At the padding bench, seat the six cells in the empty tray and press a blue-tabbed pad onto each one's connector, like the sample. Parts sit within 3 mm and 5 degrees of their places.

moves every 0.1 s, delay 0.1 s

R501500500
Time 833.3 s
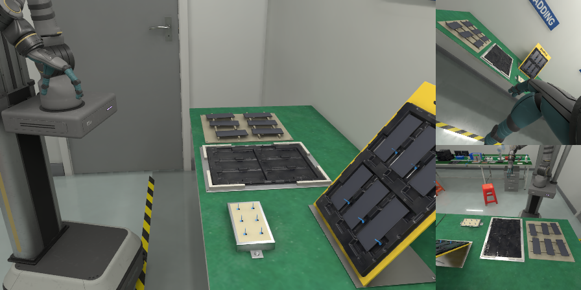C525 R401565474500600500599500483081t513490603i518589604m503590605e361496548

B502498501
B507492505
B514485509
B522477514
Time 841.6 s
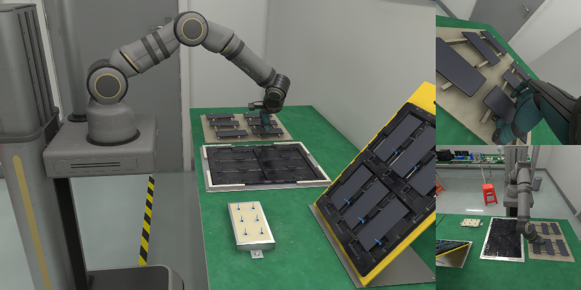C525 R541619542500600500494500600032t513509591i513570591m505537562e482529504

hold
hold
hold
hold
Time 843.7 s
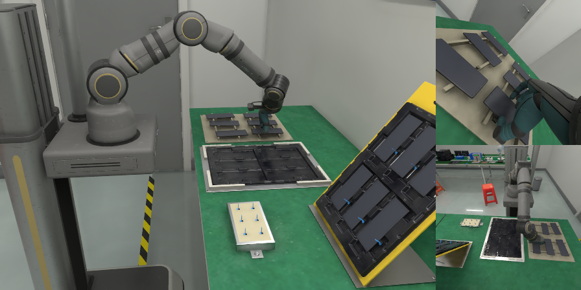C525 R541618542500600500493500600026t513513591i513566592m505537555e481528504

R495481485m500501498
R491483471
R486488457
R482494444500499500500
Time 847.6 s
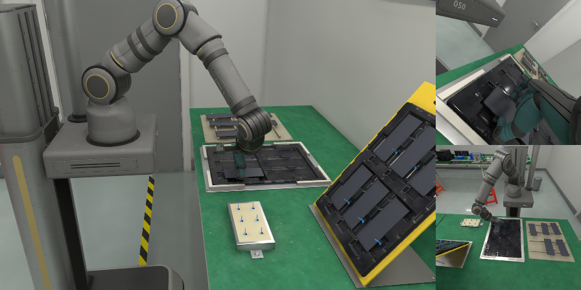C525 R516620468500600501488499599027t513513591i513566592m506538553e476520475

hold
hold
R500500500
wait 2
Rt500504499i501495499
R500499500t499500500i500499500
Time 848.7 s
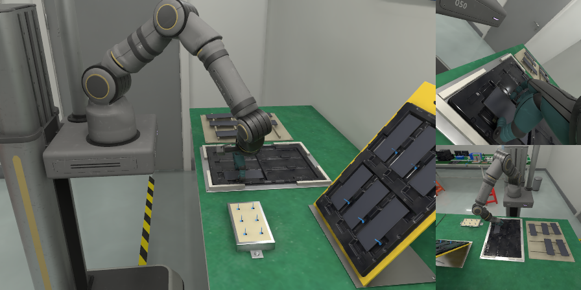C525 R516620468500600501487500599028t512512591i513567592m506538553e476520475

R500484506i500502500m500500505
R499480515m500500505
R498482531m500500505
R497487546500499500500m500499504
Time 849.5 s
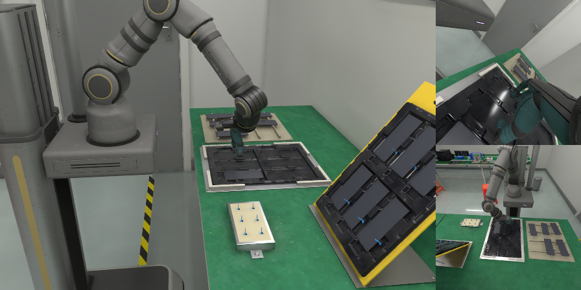C525 R514612489500600500486500599031t513509591i513570592m506537562e469511483

R494500578501497501500e494495527
R495501577e497498526
R495504571501498500500e499502523
R496507562
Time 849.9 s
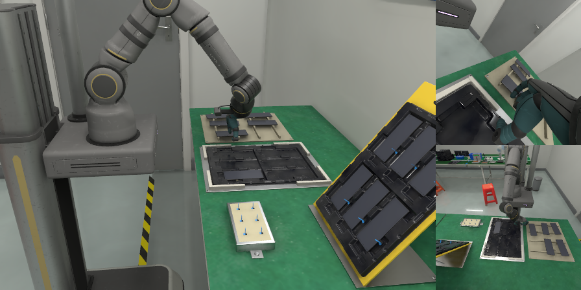C525 R512613517500600500483500599031t513509591i513570592m506537562e466509493

R497508545500499499500
R498507530
R499504515
hold
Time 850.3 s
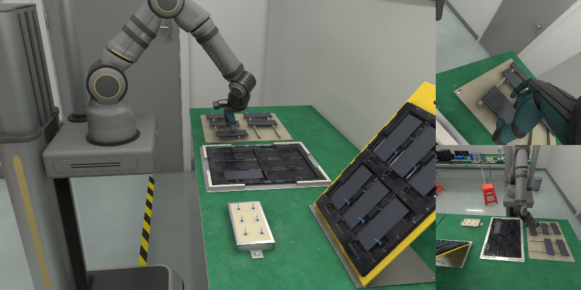C525 R511615535500600500482500598031t513509591i513570592m506537562e467510499

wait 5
R500500500
hold
hold
hold
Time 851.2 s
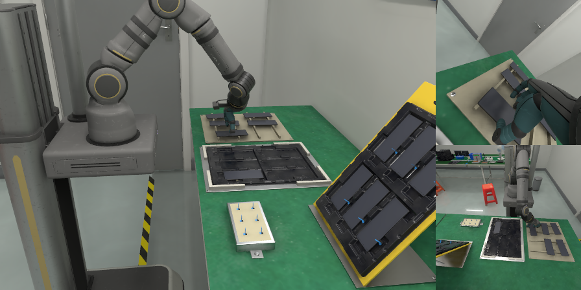C525 R511616537500600500482500598031t513509591i513570592m506537562e467511499

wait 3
R500499499
hold
hold
R495505497
R490510496500501500500
R490511496
R495508497
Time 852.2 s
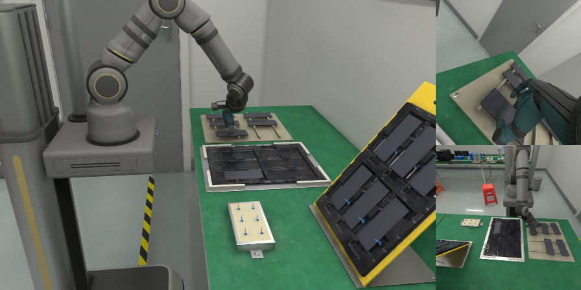C525 R509617536500600500482500598031t513509591i513570592m506537562e467511499

R499504499500501501500
hold
hold
hold
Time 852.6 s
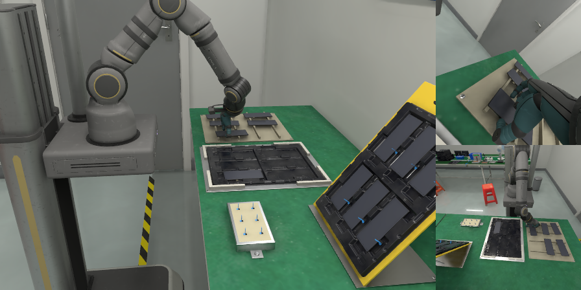C525 R508619535500600500483500599031t513509591i513570592m506537562e468511499

Rt500502499i500497499
R501499499t500504499i500495499
hold
Rt501505500i501495500
R500499499t501501500i500499500
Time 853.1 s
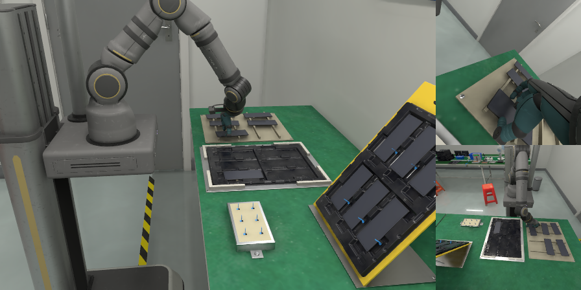C525 R508619535499600500483500599027t513512590i513566591m506537562e468511499

Rt501504499i501496499m500500499
Ri500495499m500500498
Rt500506499i501494499m500500497
Ri501493498
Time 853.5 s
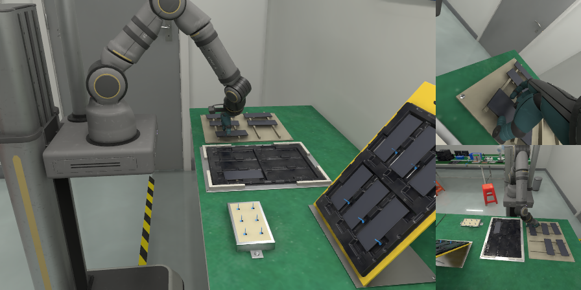C525 R508619535499600500483500599026t514513591i513567591m506537561e468511499

Rt499506499i501492498m500500497
Rt499507499i501491498
hold
Rt500509498i501490497m500500497
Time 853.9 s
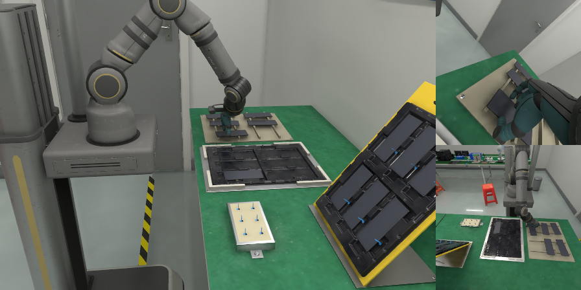C525 R508619535499600500483500599026t513513591i513566591m506537558e468511499

hold
R500499500
R500496500t500510498i502490497m500500498
R501491499501501500500
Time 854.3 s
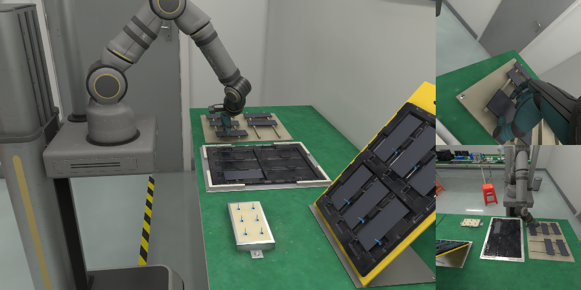C525 R508619535499600500483500599026t513513591i513566591m506537555e468511499

R506485498501505500500
R512482496500511499500m500501499
R523484493500523500500
R533488489500534500500
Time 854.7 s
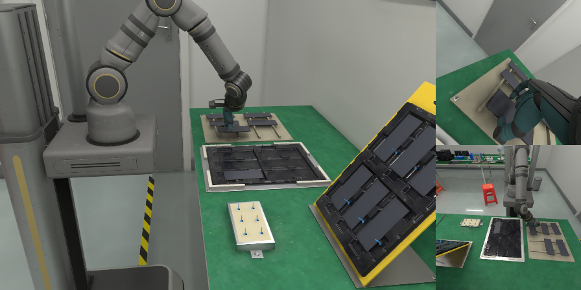C525 R510614535500600500491500600027t513513591i514566592m506537553e466509498

R541493484500546500500
R544497481500553499500
R542499477500557499500
R537500475500558499500
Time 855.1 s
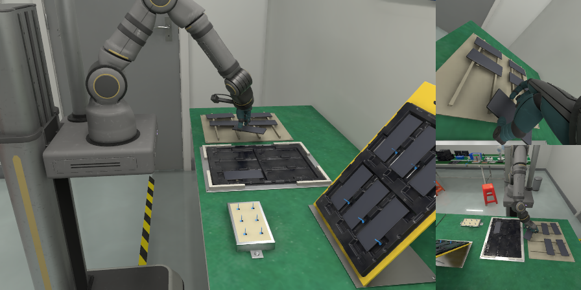C525 R524612530500600500545500589027t513513591i514566592m506538553e463507496

R531499474500557499500e493496505
R524500473500557500500e492498515
R517501471499556501500e488501534
R511501470499556501500
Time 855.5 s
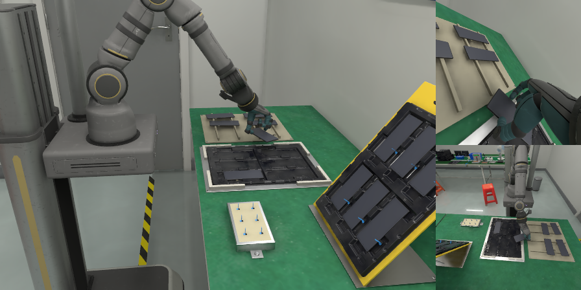C525 R534612522501600501588499547027t513513591i514566592m506538553e462506498

R506498468499556500500
R502497467499557499500
R497497464499558499500
R491499462499558499500e499508518
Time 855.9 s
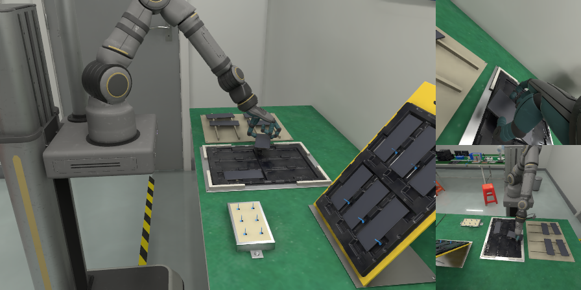C525 R537612509500600500596501472027t513513591i514566592m506538553e457508512

R484500460499559500500e506505504
R478502459499558500500e511503494
R474505460499555500500e515503489
R472509463499549501500e517505488
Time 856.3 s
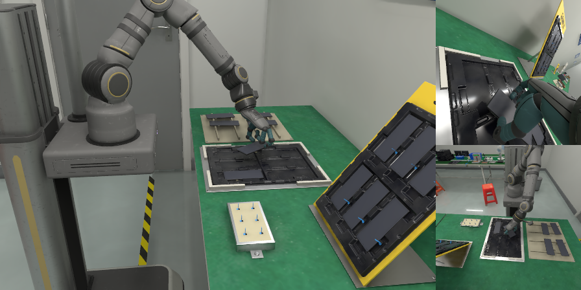C525 R531612496500600500555500417027t513513591i514566592m506538553e458510515

R476511470499538501500e516505489
R482510479499526501500e513505490
R490507488499514501500e509502491
Re505501493
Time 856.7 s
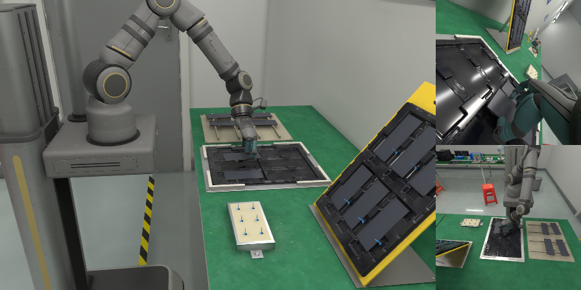C525 R523616486500600499514499401027t513513591i514566592m506538553e463512511

hold
R500500499500500500500
hold
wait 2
R500505499501502500500
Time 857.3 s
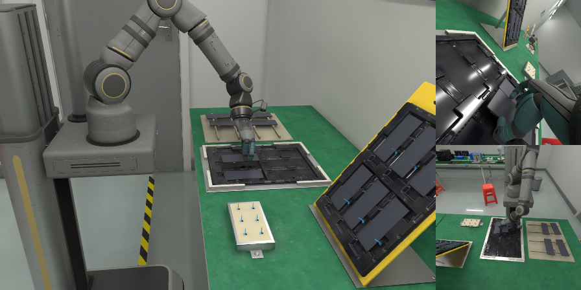C525 R523616485499600499511499401027t513513591i514566592m506538553e464512510

R500510499501503499500
R500512499501503499500
R500509499
R500506499
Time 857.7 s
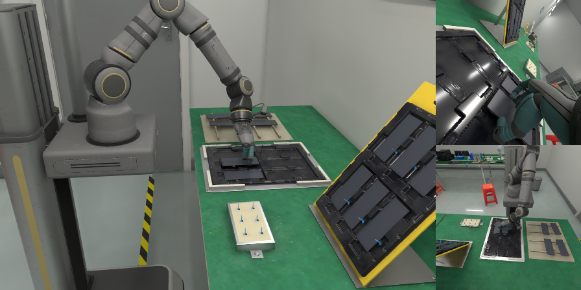C525 R523620485500600500508500400027t513513591i514566592m506538553e466513510

hold
hold
Rt501510497
hold
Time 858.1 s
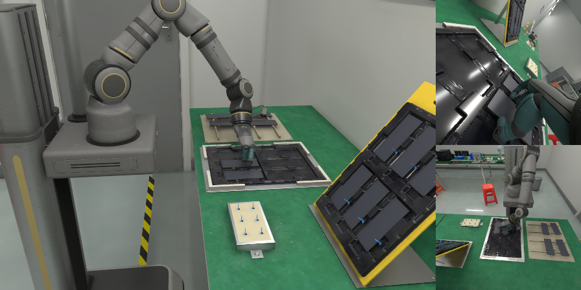C525 R523621485500600500508500400027t513513591i514566592m506538553e467514511

hold
Rt500505499i500495499
Rt499500500i500499500
R500498499t499499500i500501500
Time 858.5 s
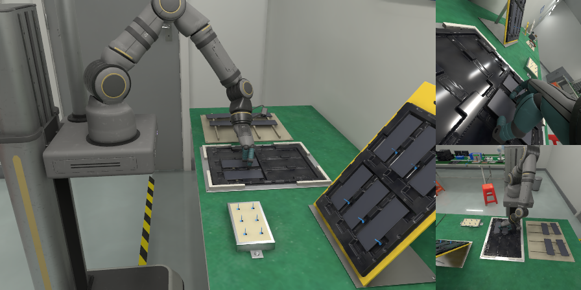C525 R523621485500600500508500400027t514513591i514566592m506538553e467514511

R500496499t499498500i500502500
R500493499t499497500i500503500
R501490501t500497500i499503500m500499504
R504485505500495500500m500500505
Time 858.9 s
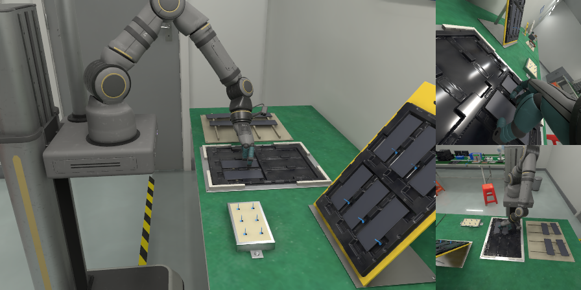C525 R523619485500600500508500400030t512511591i514568592m506538553e466514510

R509480512500489500500m500500505
R516482523500478500500m500500505
R522487534500467500500m500499504
R525493545500456500500m500499503
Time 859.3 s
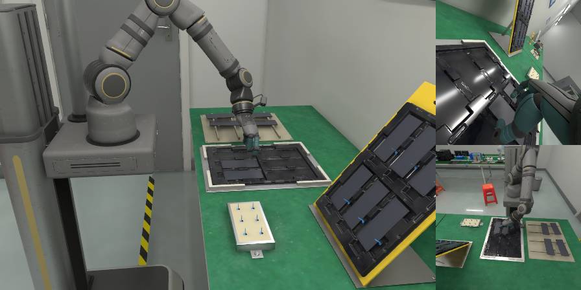C525 R526613490500600500525500403032t513509591i513570592m506537560e463511509

R525497551500449500500
R521499554500445500500m500500501e492496505
R517500554500444500500e492496504
R510500553501443500500e493496502
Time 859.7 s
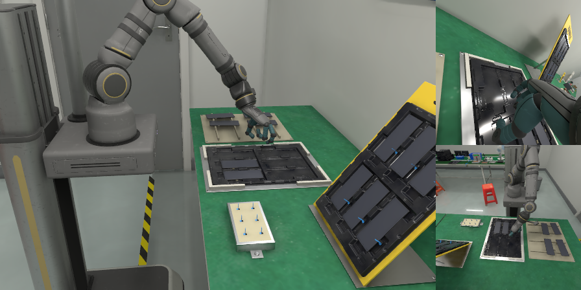C525 R534612508500600500576500435031t513509591i513570592m506536562e460509510

R504500550501443500500e494497499
R497500548501443500500e495497500
R492500547500444500500e495499504
R485500546501444501500e495500508
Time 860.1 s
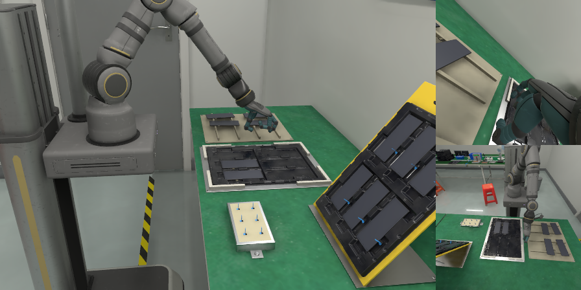C525 R536612526500600500600500498031t513509591i513570592m506536562e458508510

R480499545501443501500
R473499543501443501500
R467500541501444500500
R461501539501444500500
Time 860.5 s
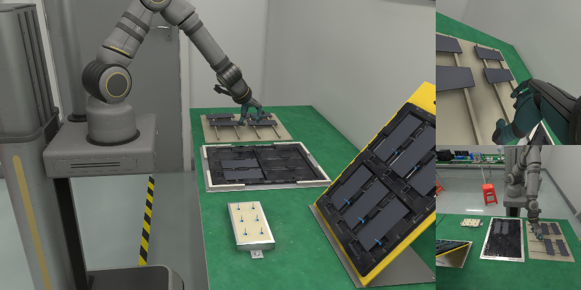C525 R528612542500600499578501562031t513509591i513570592m506536562e457508512

R456502538501444500500
R454505533500448501500
R456507528500455501500
R465508520500466501500
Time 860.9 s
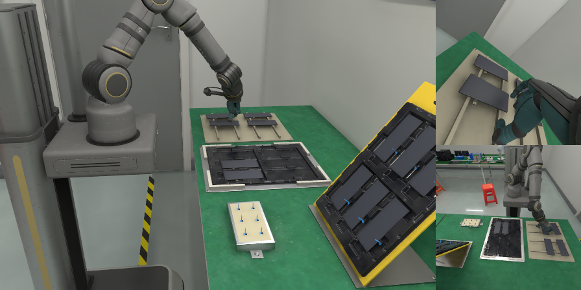C525 R513613555500600499524501597031t513509591i513570592m506536562e458509513

R476507513500477501500e501506509
R487505506500488501500
hold
R499500500
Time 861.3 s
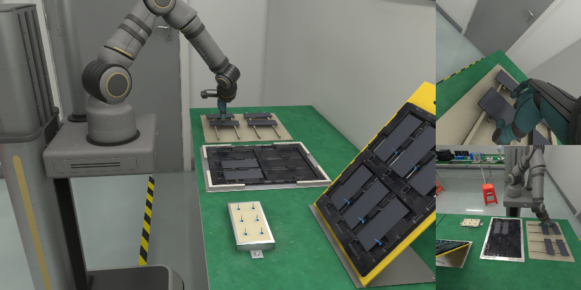C525 R504615560500600499497501600031t513509591i513570592m506536562e458511516

R500499499501500500500
hold
hold
hold
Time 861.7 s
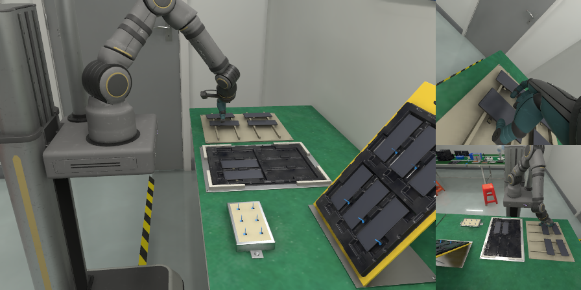C525 R504615560500600500496500600031t513509591i513570592m506536562e458511516

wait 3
R500506500500499500500
R500511499500498500500
R500512499
R500508499
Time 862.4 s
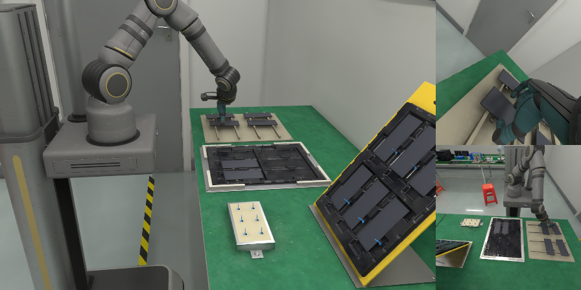C525 R504618560500600500495500600031t513509591i513570592m506536562e459512516

R498504500
R497501500
hold
R499499499
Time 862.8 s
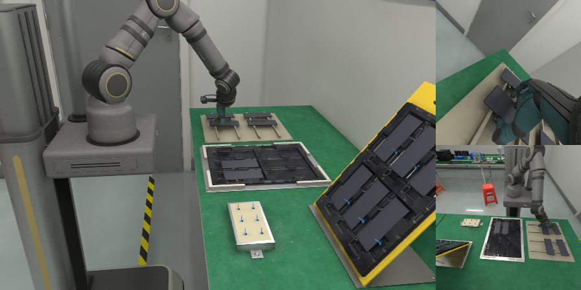C525 R504619560500600500495500600031t513509591i513570592m506536562e460513517

hold
hold
Rt500504499i500495500
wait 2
Rt500502500i500499500
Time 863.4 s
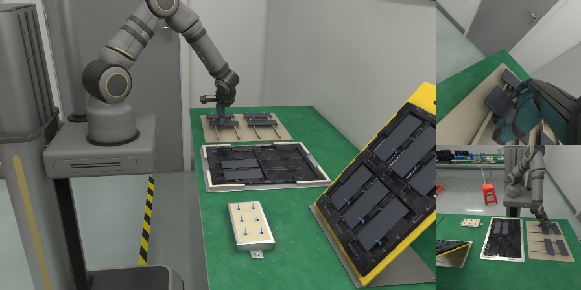C525 R503619560500600500495500600028t513511591i513567592m506536562e460513517

Rt500503500i500497499m500500499
Rt500504500i500496499m500500498
Ri501495499m500500497
hold
Rm500500498
Rt501505499m500500498
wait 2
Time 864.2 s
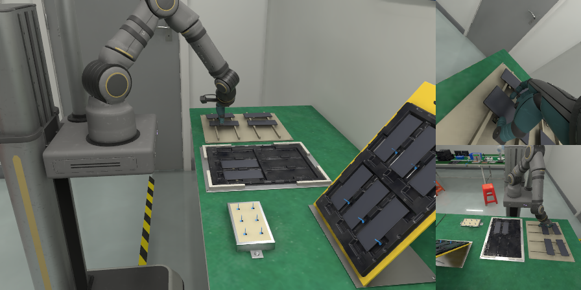C525 R503619560500600500495500600026t513512591i513566592m506537558e460513517

hold
R500499499
hold
hold
hold
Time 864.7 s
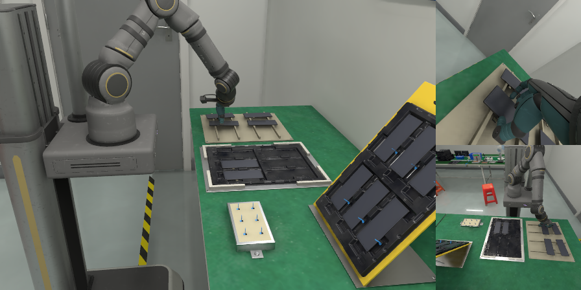C525 R503619560500600500495500600026t514513591i513566592m506537558e460513517

R500498500t500505499i501494498m500500499
R500495500
R501491499t500507499i501492498m500500498
R501486493
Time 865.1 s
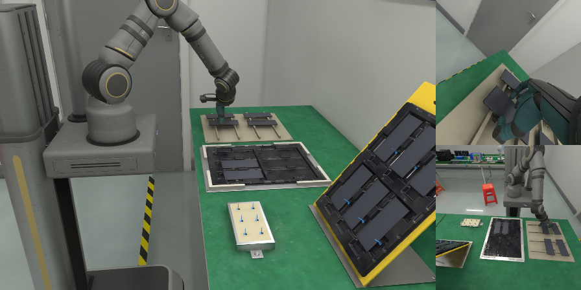C525 R503618560500600500495500600026t514513591i514566592m506537557e460512516

R502482486500499500500t500508498i501491498m500500498
R504483472
R506487459500499500500
R508493446500498500500m500501498
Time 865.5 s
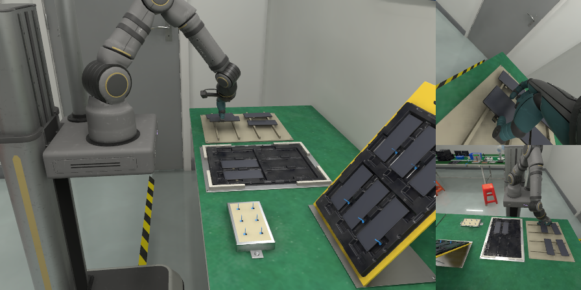C525 R504613554500600500494500600026t514513591i514566592m506537555e458509513

R509497438
R510499433500498500500e509499484
R510500432500498500500e511501485
R510501432e513504486
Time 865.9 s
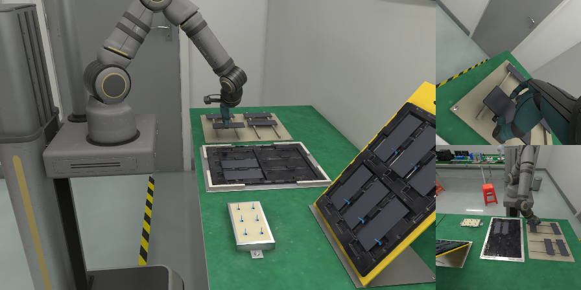C525 R507612532500600500492500600026t514513591i514566592m506538553e459507506

R510503433500498500500
R509506438
R508510445
R506511459499499500500
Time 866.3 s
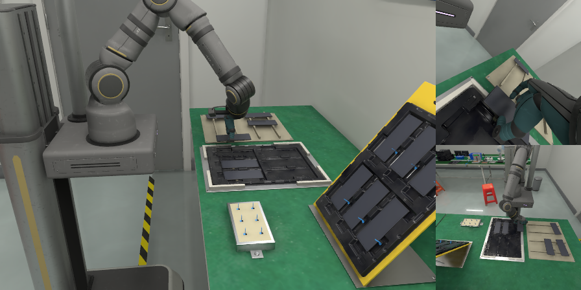C525 R511613510501600501490499599026t514513591i514566592m506538553e465509501

R504509473
R502506486
hold
hold
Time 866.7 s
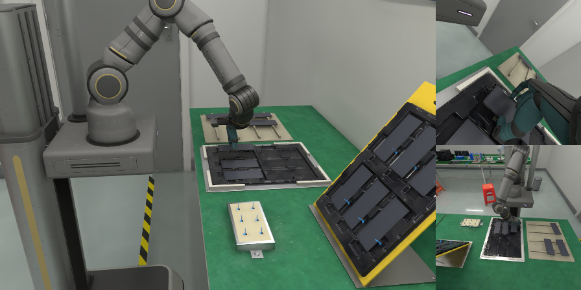C525 R512616500500600500489500599026t514513591i514566592m506538553e469512498

hold
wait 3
R500505500501499501500
R500510499
R500512499
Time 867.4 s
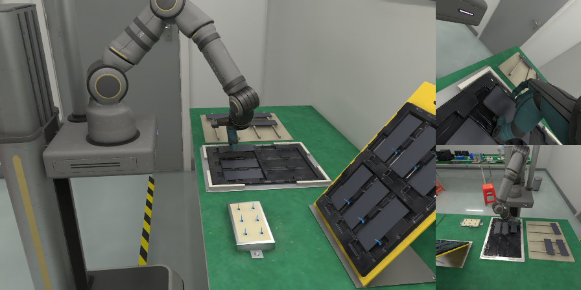C525 R512617500500600500488500599026t514513591i514566592m506538553e470513498

R500510499500499500500
R500507500
hold
hold
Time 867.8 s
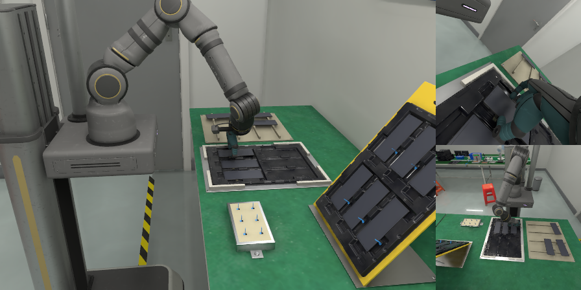C525 R512621500500600501487499599026t514513591i514566592m506538553e473515498

hold
Rt499506499i500493498
Rt500502500i500498500
R500498499t500499500i500501500
R500496499t499499500
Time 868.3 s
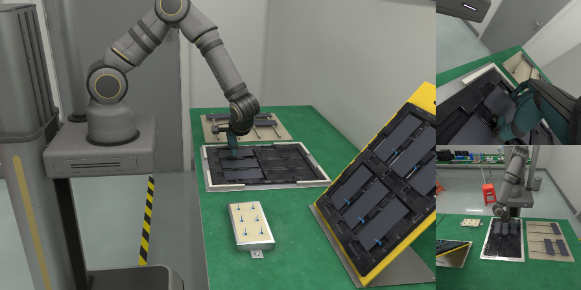C525 R512621500500600500487500599027t514513591i513566592m506538553e473515498

R500493499t498498500i500503500
R500490501t500497500i500503500m500499503
R499484506t500497500m500499506
R498480515m500499506e486488507
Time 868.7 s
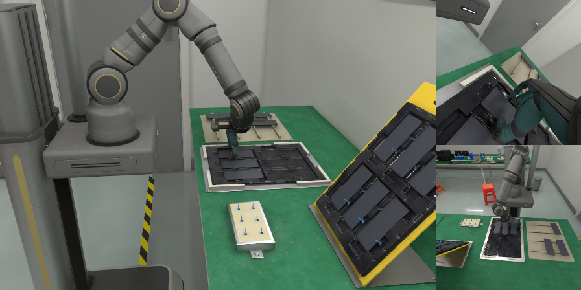C525 R512618500500600500487500599030t513511591i513569592m506537554e472514497

R496482529m500500505e483488511
R494487545500499500500m500500504
R492493559500498500500
R490497568
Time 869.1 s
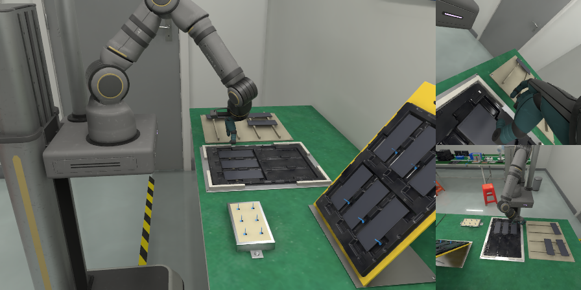C525 R510613512500600500487500599031t513509591i513570592m506536561e466510501

R489499572500497500500
R489499574
R489499574501498500500e491503524
R490499574501498500500
